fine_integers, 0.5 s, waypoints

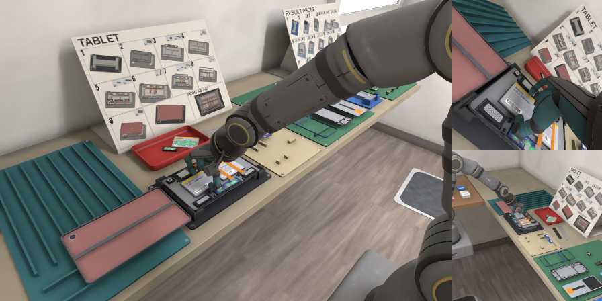R 501 35 878, 0 0 -100, 100 0 0, 29, tips 13 12 92, 13 69 92, 5 38 52. Base. Camera 123 352 1303, 58 -59 -57, -69 -72 4
50056,3501,87811,22216,22210,6,2900,1307,1180,9193,1345,6918,9196,508,3763,5249,0,0,0

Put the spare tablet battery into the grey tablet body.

50067,3478,87112,22234,22178,2,1464,1362,2540,8766,1527,5393,8679,504,3787,5377,-7,29,0
